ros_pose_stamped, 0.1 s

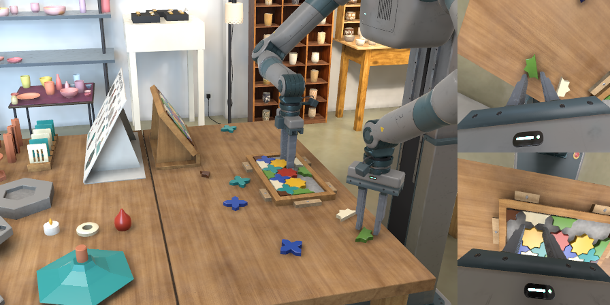R 356 -64 29, 0 0 -100, 0 100 0, 49. L 286 354 19, 0 -1 -100, 69 -72 0, 35. Base. Camera 893 1299 683, -22 -89 -40, -97 24 1
right_pose: {position: {x: 0.3562, y: -0.0643, z: 0.0285}, orientation: {x: 0.001, y: -1.000, z: 0.000, w: 0.001}}
right_gripper: {position: 0.0487}
left_pose: {position: {x: 0.2864, y: 0.3541, z: 0.0194}, orientation: {x: 0.928, y: 0.372, z: -0.002, w: 0.003}}
left_gripper: {position: 0.0347}
base: {forward: 0.0000, left: 0.0000, turn_left: 0.000}

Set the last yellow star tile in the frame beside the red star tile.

right_pose: {position: {x: 0.3561, y: -0.0644, z: 0.0278}, orientation: {x: 0.001, y: -1.000, z: 0.000, w: 0.001}}
right_gripper: {position: 0.0637}
left_pose: {position: {x: 0.2863, y: 0.3548, z: 0.0194}, orientation: {x: 0.928, y: 0.372, z: -0.001, w: -0.001}}
left_gripper: {position: 0.0000}
base: {forward: 0.0001, left: 0.0001, turn_left: 0.000}
